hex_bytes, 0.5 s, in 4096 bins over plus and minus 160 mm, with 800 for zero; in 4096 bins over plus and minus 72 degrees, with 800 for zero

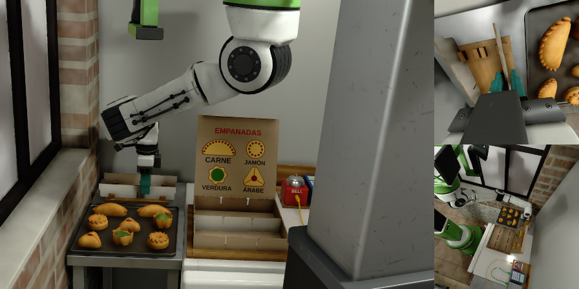R -180 651 1412, 0 100 1, 5 1 -100, 20. Base. Camera 696, 2 33 94, 100 -7 0

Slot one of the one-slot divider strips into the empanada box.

7FD7F77FD800801809E49800800800
